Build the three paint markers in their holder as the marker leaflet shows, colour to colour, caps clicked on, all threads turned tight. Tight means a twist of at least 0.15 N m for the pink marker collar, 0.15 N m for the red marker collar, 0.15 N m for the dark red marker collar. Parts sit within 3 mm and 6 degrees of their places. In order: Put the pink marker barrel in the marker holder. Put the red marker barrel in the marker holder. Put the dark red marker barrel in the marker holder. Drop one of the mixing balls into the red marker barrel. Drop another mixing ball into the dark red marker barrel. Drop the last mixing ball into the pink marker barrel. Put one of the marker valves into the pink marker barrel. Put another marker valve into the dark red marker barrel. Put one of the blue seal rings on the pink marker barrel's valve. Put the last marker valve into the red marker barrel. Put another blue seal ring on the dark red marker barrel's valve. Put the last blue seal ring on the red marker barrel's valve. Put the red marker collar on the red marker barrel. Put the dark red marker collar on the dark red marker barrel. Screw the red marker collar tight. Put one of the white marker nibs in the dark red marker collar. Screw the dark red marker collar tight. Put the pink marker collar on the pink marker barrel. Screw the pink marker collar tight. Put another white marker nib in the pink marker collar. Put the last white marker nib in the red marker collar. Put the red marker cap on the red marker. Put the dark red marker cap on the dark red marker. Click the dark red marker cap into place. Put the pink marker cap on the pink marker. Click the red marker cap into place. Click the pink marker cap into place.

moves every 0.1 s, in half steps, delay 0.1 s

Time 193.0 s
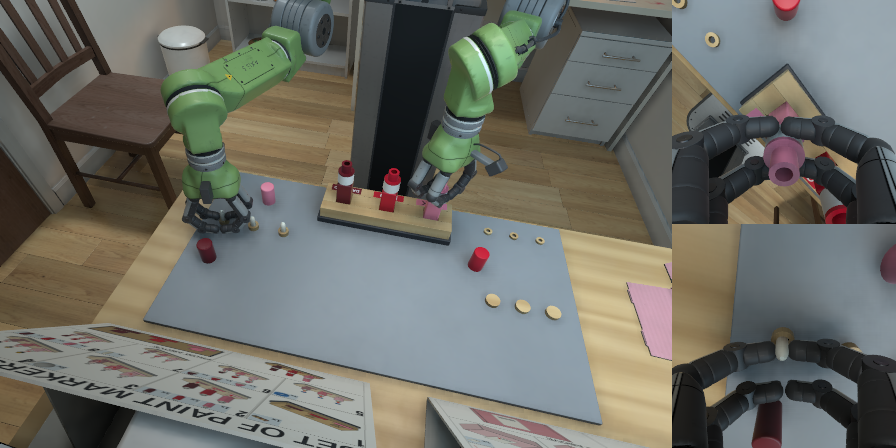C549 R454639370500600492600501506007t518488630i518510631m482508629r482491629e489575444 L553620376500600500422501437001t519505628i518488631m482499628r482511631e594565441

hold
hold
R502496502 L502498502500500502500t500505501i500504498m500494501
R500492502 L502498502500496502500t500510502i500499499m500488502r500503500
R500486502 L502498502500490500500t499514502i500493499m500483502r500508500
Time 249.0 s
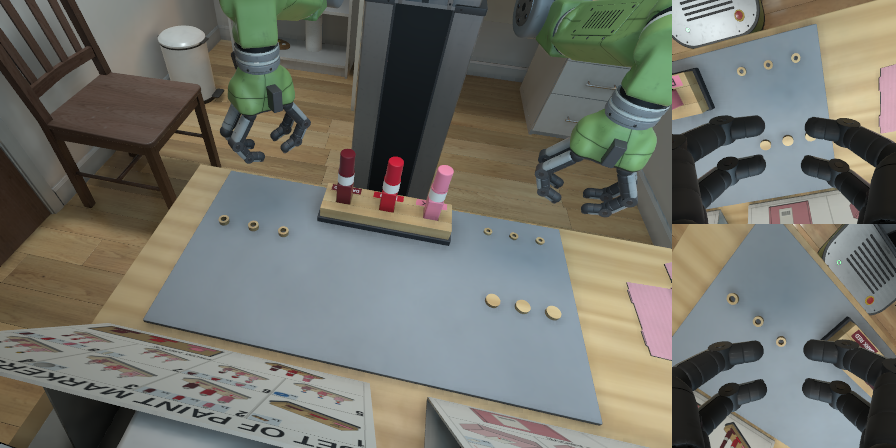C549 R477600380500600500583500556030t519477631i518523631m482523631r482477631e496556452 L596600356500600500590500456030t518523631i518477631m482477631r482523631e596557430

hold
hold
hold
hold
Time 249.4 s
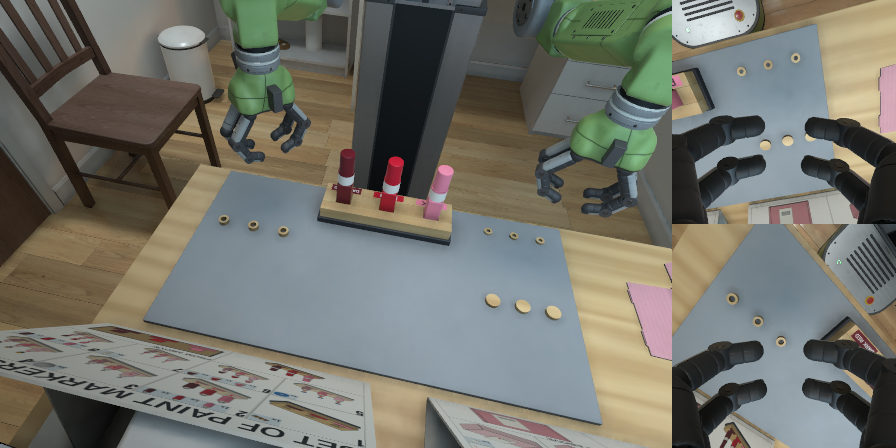C549 R478600380500600500583500556030t519477631i518523631m482523631r482477631e496556452 L596600356500600500590500456030t518523631i518477631m482477631r482523631e596557430

hold
hold
hold
hold
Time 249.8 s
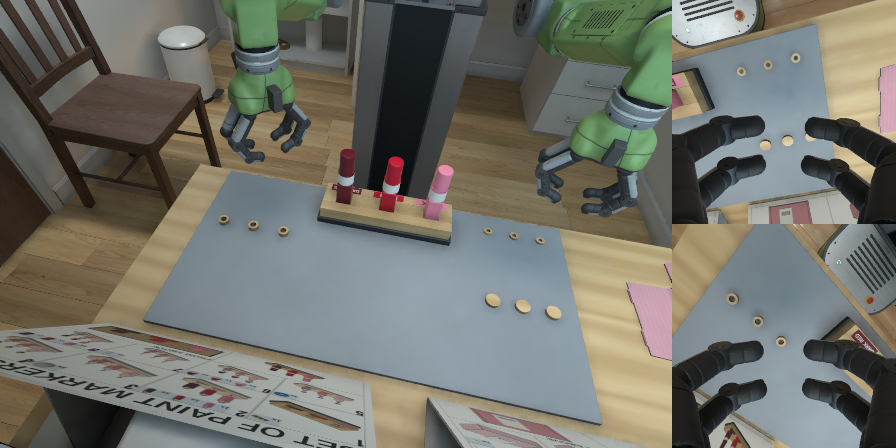C549 R478600380500600500583500556030t519477631i518523631m482523631r482477631e496556452 L596600356500600500590500456030t518523631i518477631m482477631r482523631e596557430

done
